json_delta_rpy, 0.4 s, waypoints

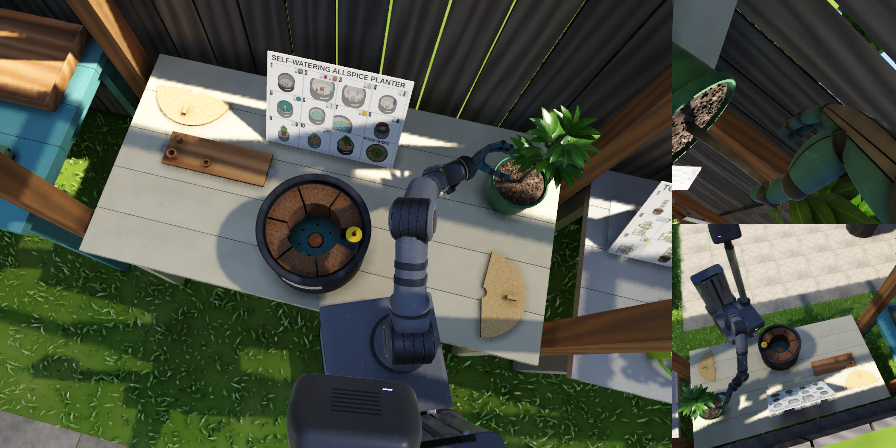R 481 -371 220, -38 -92 -14, 92 -38 4, 61, tips 12 3 105, 20 76 105, 6 76 105. Base. Camera 36 161 1395, 28 -4 -96, -14 -99 0

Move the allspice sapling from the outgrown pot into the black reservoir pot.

{"arm": {"position": {"x": -2.0, "y": -5.0, "z": 0.0}, "rotation": {"roll": 0.0, "pitch": 0.0, "yaw": 0.2}, "thumb": {"thumb_x": 1.4, "thumb_y": 1.1, "thumb_z": 0.0}, "index": {"index_x": 0.0, "index_y": 1.1, "index_z": 0.0}, "middle": {"middle_x": 0.0, "middle_y": -0.2, "middle_z": 0.0}}, "base": {"forward": 0.2, "left": 0.0, "turn_left": 0.0}}
